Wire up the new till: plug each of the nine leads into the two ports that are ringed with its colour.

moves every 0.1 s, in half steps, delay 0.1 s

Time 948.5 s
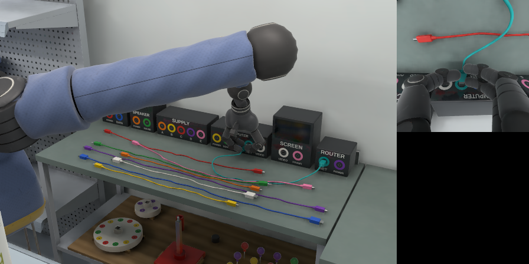C525 R534697628509595529412494547005t500484659i515510661m485515662e533573502

R501502508
R501500508
R501500506
R500500503
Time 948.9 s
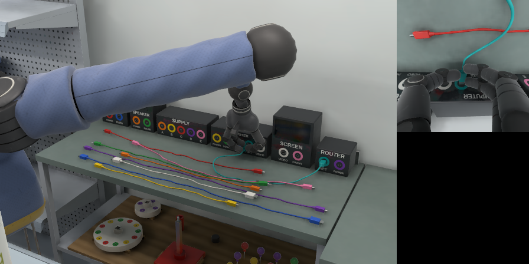C525 R535698630509595529412494547005t500484659i515510661m485515662e533574504

R502500501
hold
R499500504
R497498505
R498498506
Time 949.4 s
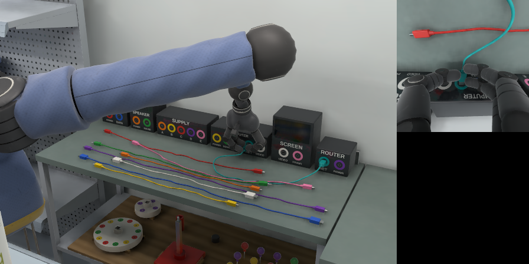C525 R535698630509595530412494547005t500484659i515510661m485515662e533574504

R501498508
R503498509
R503500509
R503498509
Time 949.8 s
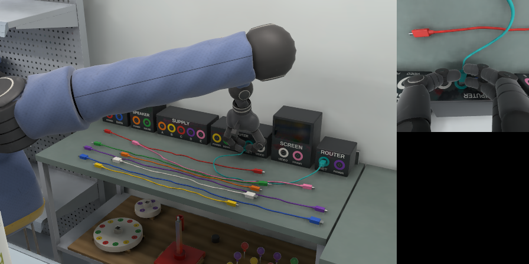C525 R535698631509595530412494547005t500484659i515510661m485515662e533574505

hold
hold
hold
R503498509
R505498513
